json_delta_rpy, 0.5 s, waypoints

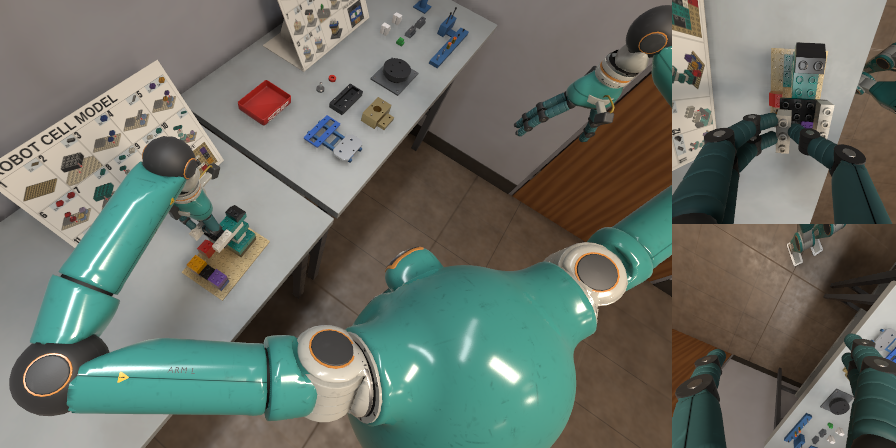R 333 -383 344, 1 0 -100, 40 92 0, 126, tips 0 -75 146, 12 74 147, -12 74 147. L 392 385 187, 3 2 -100, -78 -63 -4, 9, tips 0 13 144, 12 -14 146, -12 -13 146. Base. Camera 26 295 875, 38 -24 -89, -32 -94 12

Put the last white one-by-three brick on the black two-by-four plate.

{"right": {"position": {"x": 0.3, "y": -0.3, "z": -0.2}}, "left": {"position": {"x": 4.2, "y": -6.8, "z": -14.8}, "rotation": {"roll": 1.6, "pitch": -2.0, "yaw": -0.3}, "grip": 0.00, "thumb": {"thumb_x": 0.0, "thumb_y": -28.0, "thumb_z": -16.9}, "index": {"index_x": 0.0, "index_y": 23.3, "index_z": -11.3}, "middle": {"middle_x": 0.0, "middle_y": 24.9, "middle_z": -12.0}}, "base": {"forward": -0.1, "left": 0.1, "turn_left": 0.0}}
